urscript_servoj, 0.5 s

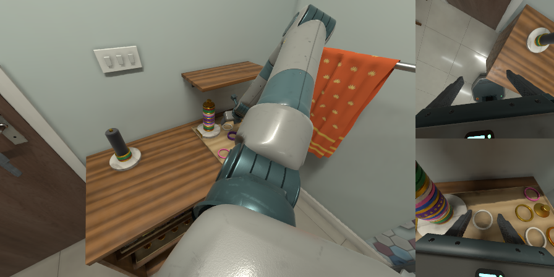R joints 14 117 -79 108 0 -23 -39, 279 -852 51, 39 -51 -77, -80 -61 0, 76. L joints 100 10 -77 84 -81 106 -104, 601 -26 306, 0 0 -100, 0 -100 0, 128. Torso joints 631. Base. Head -66 41. Camera 87 -80 604, 30 -69 -66, -92 -40 0
servoj([0.2396, 2.0418, -1.3736, 1.8854, -0.0063, -0.3932, -0.6738]) # right
rq_move(104) # right
servoj([1.7485, 0.1718, -1.3376, 1.4589, -1.4211, 1.8484, -1.8126]) # left
rq_move(0) # left
set_torso([0.631])
set_base([0.000, 0.000, 0.0000])
set_head([-1.1597, 0.7184])

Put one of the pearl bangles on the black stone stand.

servoj([0.2302, 2.0197, -1.3635, 1.8674, -0.0028, -0.3981, -0.6781]) # right
servoj([1.7484, 0.1706, -1.3379, 1.4566, -1.4212, 1.8486, -1.8136]) # left
